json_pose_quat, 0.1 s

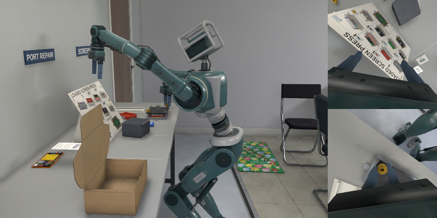R 328 -197 65, 1 0 -100, -88 48 -1, 26. L 493 375 331, 12 -2 -99, -72 69 -10, 110. Base. Camera -370 1658 504, 35 -91 -23, -93 -36 -1
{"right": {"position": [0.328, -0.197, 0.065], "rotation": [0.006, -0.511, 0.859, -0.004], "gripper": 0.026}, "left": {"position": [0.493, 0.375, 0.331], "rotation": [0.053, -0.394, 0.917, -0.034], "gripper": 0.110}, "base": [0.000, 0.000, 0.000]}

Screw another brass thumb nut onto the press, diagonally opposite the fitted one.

{"right": {"position": [0.328, -0.197, 0.059], "gripper": 0.018}}
